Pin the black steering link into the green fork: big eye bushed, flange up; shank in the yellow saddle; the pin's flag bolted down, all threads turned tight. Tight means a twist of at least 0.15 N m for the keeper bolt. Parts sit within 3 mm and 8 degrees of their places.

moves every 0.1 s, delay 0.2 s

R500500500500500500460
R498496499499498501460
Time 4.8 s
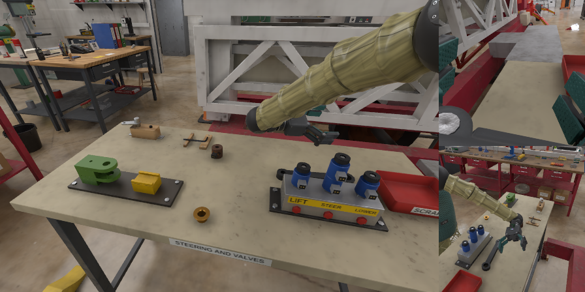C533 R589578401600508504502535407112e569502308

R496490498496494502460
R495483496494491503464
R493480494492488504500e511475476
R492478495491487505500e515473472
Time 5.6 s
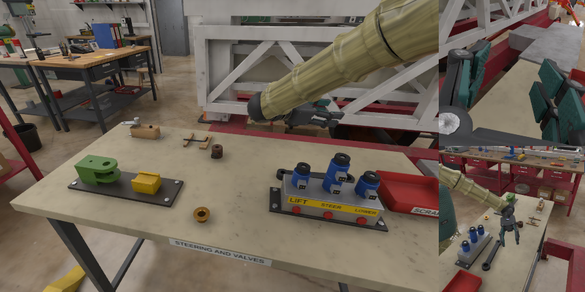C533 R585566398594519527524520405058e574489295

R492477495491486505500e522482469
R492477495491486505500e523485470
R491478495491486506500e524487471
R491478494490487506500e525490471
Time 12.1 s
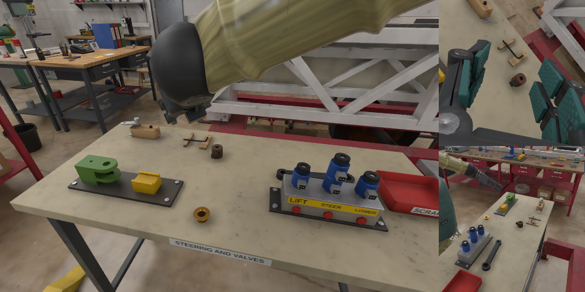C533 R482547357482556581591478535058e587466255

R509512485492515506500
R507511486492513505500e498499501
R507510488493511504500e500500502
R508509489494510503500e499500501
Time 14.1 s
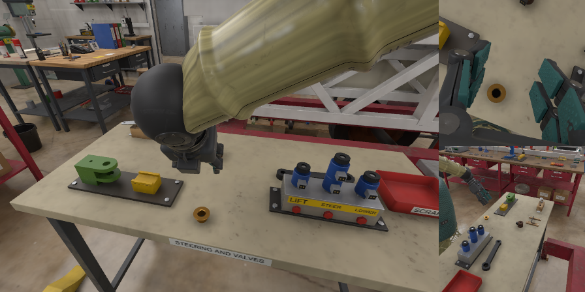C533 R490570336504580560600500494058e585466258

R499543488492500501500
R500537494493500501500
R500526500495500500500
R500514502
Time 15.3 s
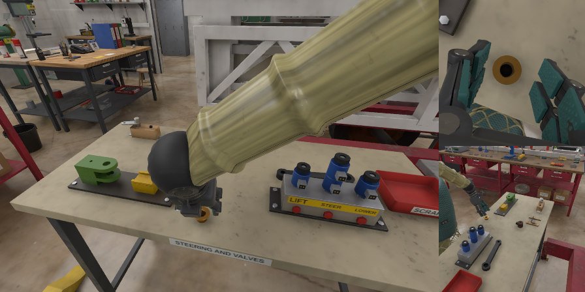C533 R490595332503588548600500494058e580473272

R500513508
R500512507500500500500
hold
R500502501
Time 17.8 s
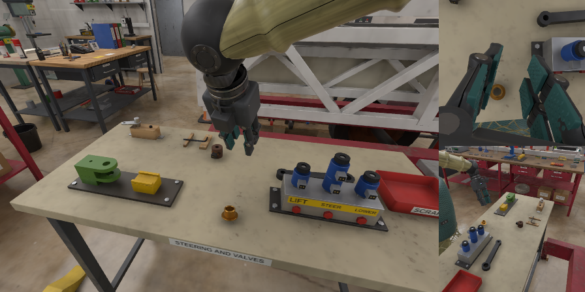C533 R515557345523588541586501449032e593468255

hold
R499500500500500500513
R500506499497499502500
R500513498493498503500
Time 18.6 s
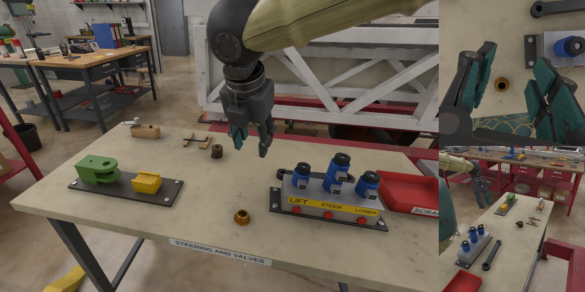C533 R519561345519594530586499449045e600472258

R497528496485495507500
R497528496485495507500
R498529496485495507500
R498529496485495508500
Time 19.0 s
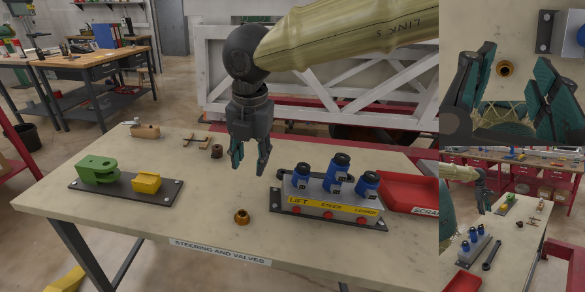C533 R518573343508599510590497456045e608482270

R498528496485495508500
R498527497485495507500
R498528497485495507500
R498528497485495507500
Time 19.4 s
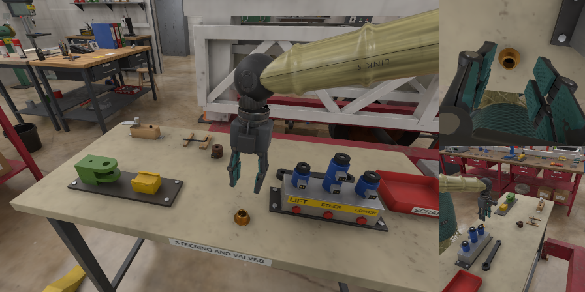C533 R517586341497599487593498464045e614495282

R499523498488496505500
R499515499492497504500
R499507499496498502500
hold
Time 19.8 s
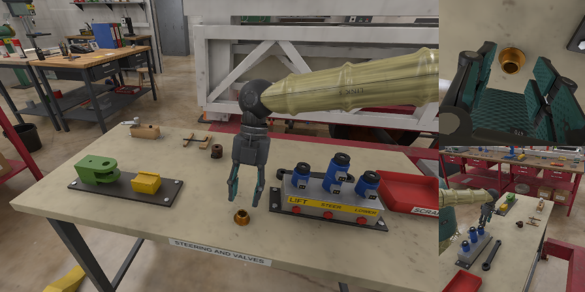C533 R516596340490594468595500470045e618509293

hold
hold
R500507496500501500500
R500514492
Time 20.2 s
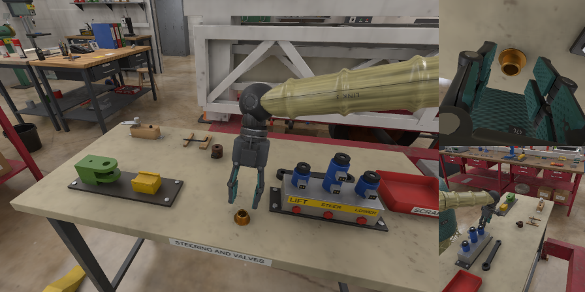C533 R516597340490593466596500471045e619512295

R499515493
R499510496
R498509496
R499508497
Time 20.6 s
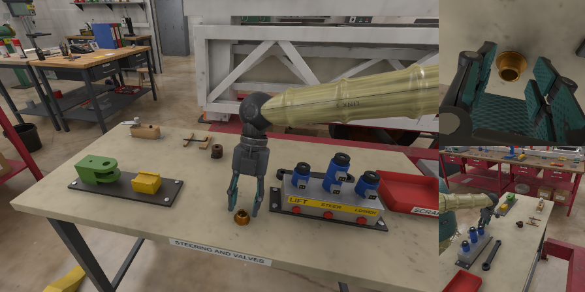C533 R516602338489593466596500471045e619513295

hold
R500501500
hold
hold
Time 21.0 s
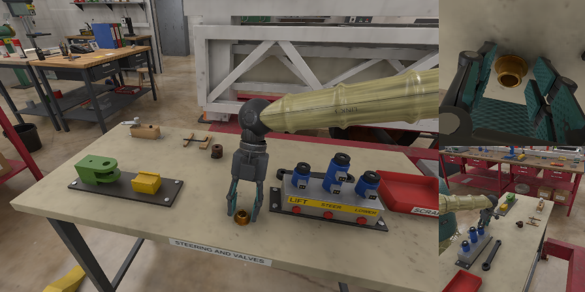C533 R516605337489593466596500471045e619514296

R500501499
R499502499
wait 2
R500501500500500500472
hold
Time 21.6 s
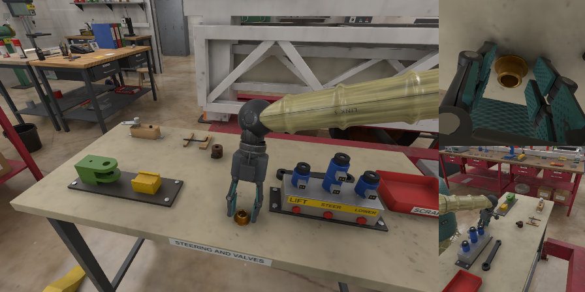C533 R516605337489593466596500471046e619514296

hold
hold
hold
hold
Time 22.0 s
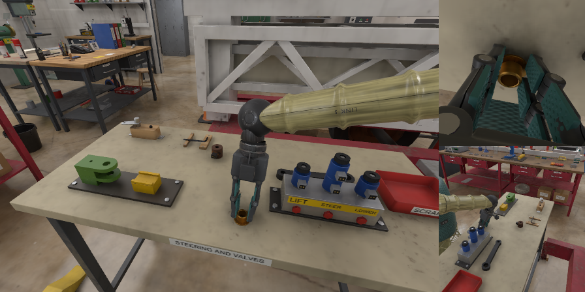C533 R516605337489593466596500470027e619514296

R500490501504500499500
R500479503509501497500
R501472506514502495500e495471479
R502473511517502494500
R503477518518502494500
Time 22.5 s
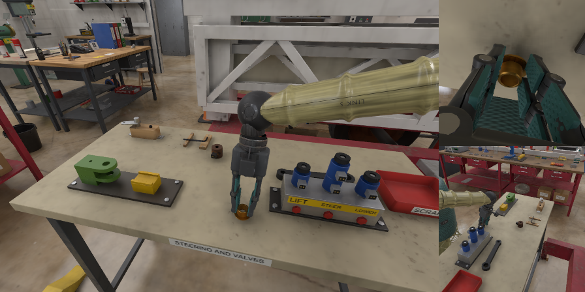C533 R516600338492596474595500469027e619510293

R503480522518502494500
R504484524518502493500
R505487525518502493500
R505490527518502493500
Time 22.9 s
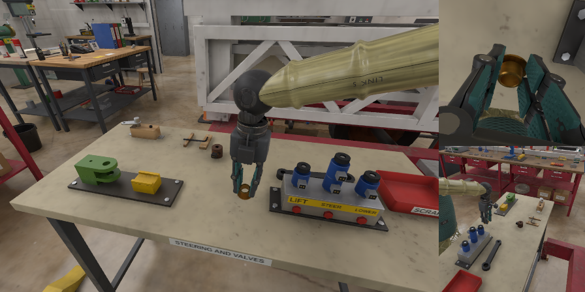C533 R518590346500600500594500466027e614497284

R505491528518502493500
R505494529518502493500
R505496529518502493500
R506498529518502493500
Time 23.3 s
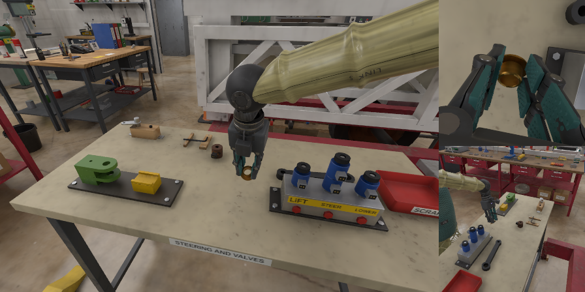C533 R520586357510596526593500464027e606487278

R506500528518502492500
R506502528518502492500
R505504528518502492500
R505507527518502492500
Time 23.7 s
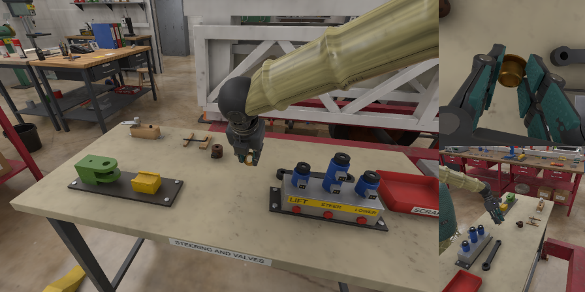C533 R522586370521585549592500461027e594480276

R505510526518502492500
R505514524518502492500
R505517522518502491500
R504521517517502491500
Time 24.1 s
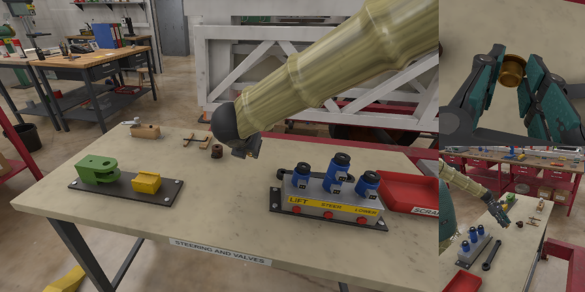C533 R524589382531566568591500458027e578476278

R502523512517502491500
R501519507514502493500e476518526
R500514503509501495500e492517521
R501507500504501498500
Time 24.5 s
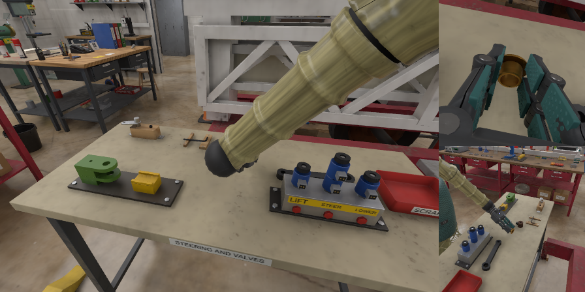C533 R526598388540544580589500455027e562480287

hold
hold
R500500500
R500501501
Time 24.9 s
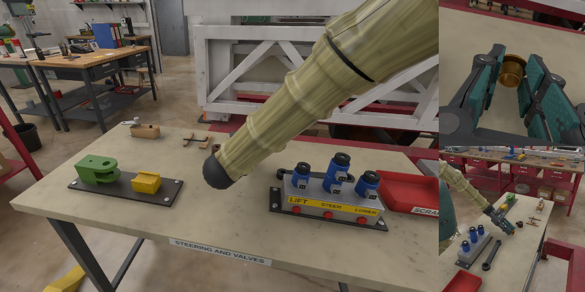C533 R526600389542538582589500454027e560485293

R500504500e505505506
R500507500e511510510
R500509500e514512511
R500507500e512511510
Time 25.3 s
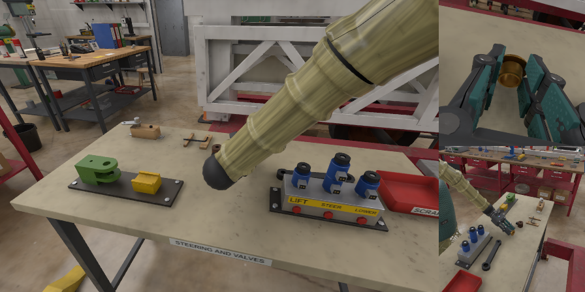C533 R526601389542538582589500454027e561486293

R499505499e507507507
R500504500
hold
hold
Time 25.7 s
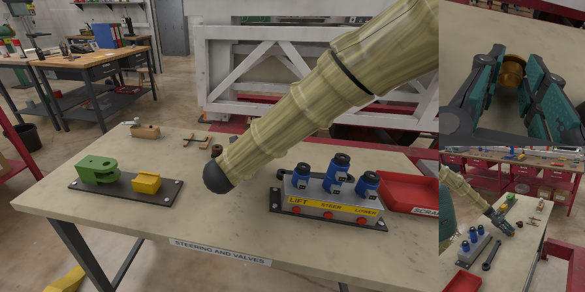C533 R526604389543538582589500454027e565490297

R500503500499500500535
hold
hold
R500500500
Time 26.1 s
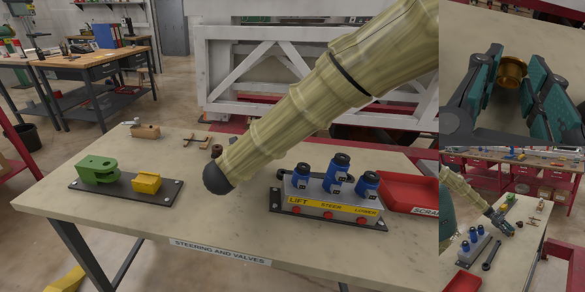C533 R526605389543537582589499454041e565490298

hold
hold
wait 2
R500494500496500502500
R501489501491499505500
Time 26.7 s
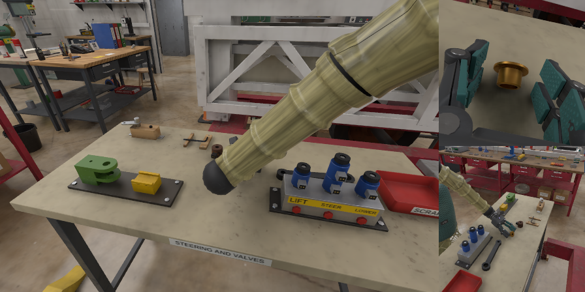C533 R526605389543538582589500454062e565490298

R502488502487499507500
R502492503485499507500
R501494504484499507500
R501495505484499508500
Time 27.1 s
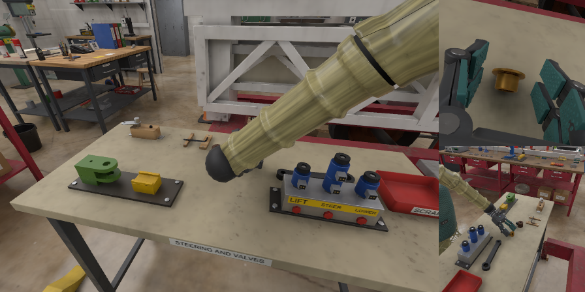C533 R526601389539550577589499455062e572488294

R503495505484499509500
R503496506483499508500
R502496506483499508500
R502497506484499508500
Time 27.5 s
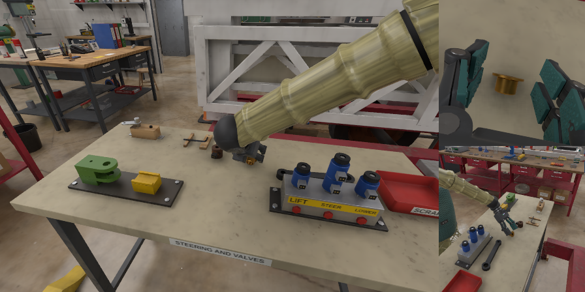C533 R527599391532570564590499456062e584489292

R503497506484499508500
R503498507484499508500
R503498507484500508500
R503498506484500508500
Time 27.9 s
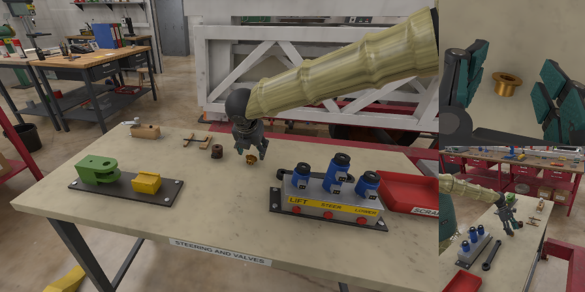C533 R528597393522587544591498458062e595496294

R503499506484499508500
R503499506483499508500
R503500507483499508500
R502501507484499508500
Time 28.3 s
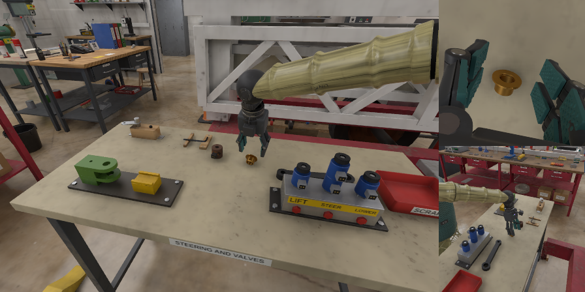C533 R529596396511597522591499459062e603507300

R502503506484499508500
R502504505485499507500
R501505503488499505500
R500504501492500503500
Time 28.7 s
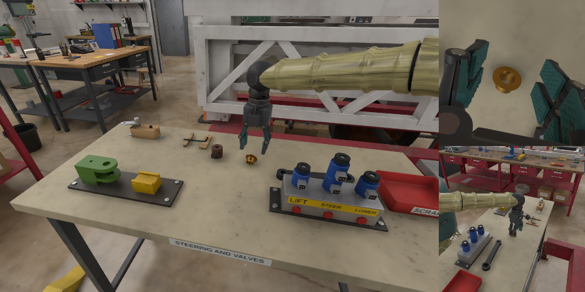C533 R530597399499600497592500461062e605519307

R500502499496500502500
R500500499
hold
hold
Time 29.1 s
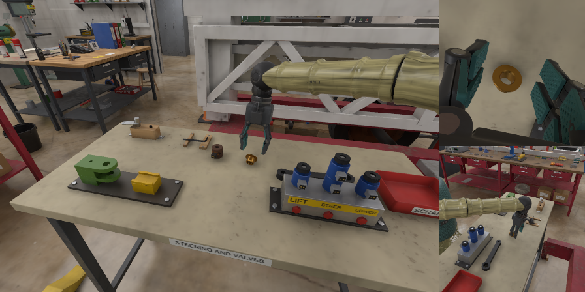C533 R531598400493598484592501461062e605525312

R499507498500500499500
R498514496
R498514497
R499509498
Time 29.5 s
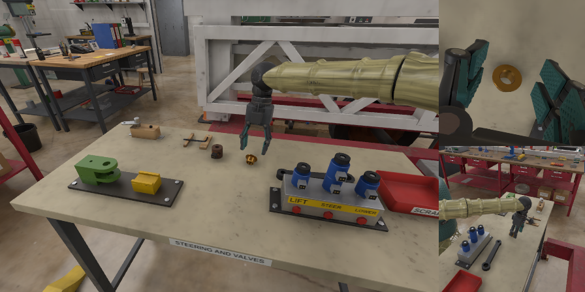C533 R531599399493598484592500461062e605525312

R499507498
R499507498
hold
R500501500
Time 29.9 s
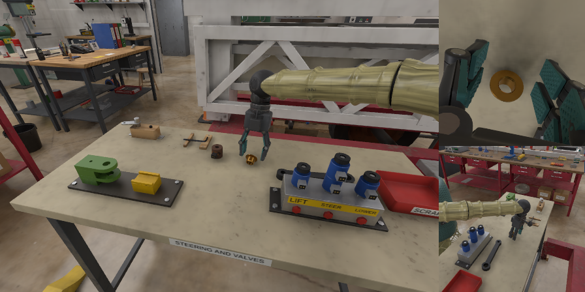C533 R530604398493598484592500461062e605527312

hold
hold
R500500500500500499470
hold
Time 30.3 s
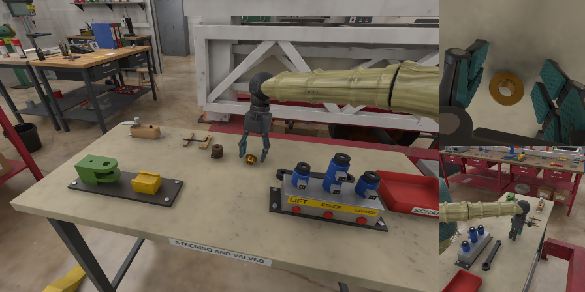C533 R530605398493598484592500461062e605527312

hold
hold
hold
hold
R500489500502503499500
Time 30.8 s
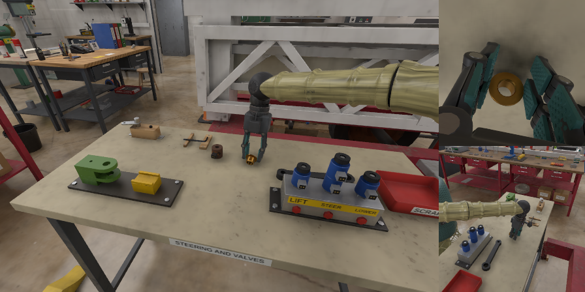C533 R530605398494599484592499461040e605527312

R502479500504507498500
R506474497507510497500
R510477495509512495500
R514480494510514494500
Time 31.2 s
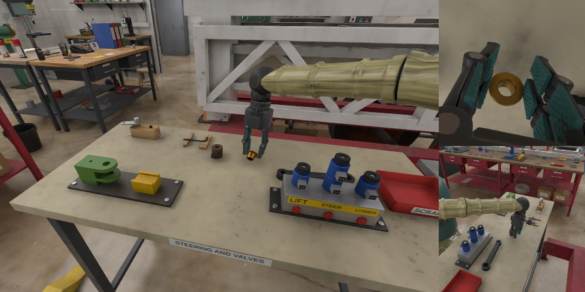C533 R531600398495599489589499455040e605524310

R515483493510514494500
R517485492509514493500
R520487492508514492500
R520488492508514492500
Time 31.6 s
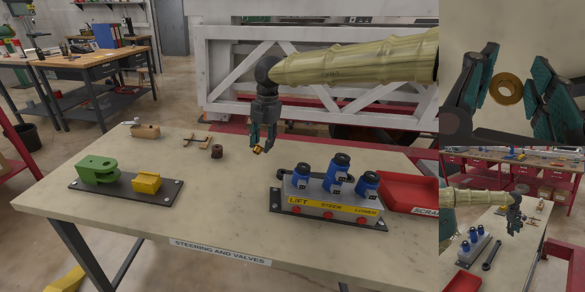C533 R537592395503600504578500438040e607511301

R521489491508514491500
R521490490507514491500
R521491489506513491500
R522492490506514490500
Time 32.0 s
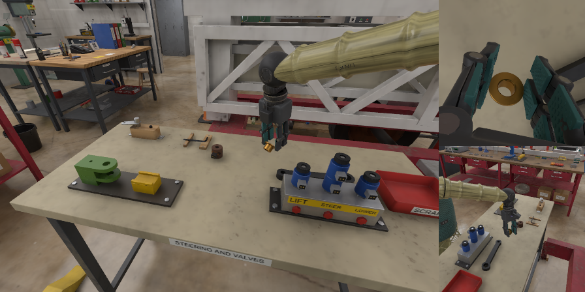C533 R546587392517598514563500423040e606499292

R522493490506514489500
R521494490505514489500
R522495489505514489500
R523496489504514489500
